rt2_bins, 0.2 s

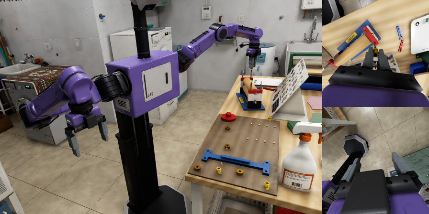R 259 -460 270, 0 0 -100, 0 -100 0, 94. L 259 806 221, -1 -1 -100, 23 97 -1, 17. Base. Camera 864 -729 661, -64 64 -42, 73 68 -9

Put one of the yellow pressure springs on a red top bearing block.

0 128 128 128 128 128 128 0 128 128 122 128 128 128 231 128 128 128
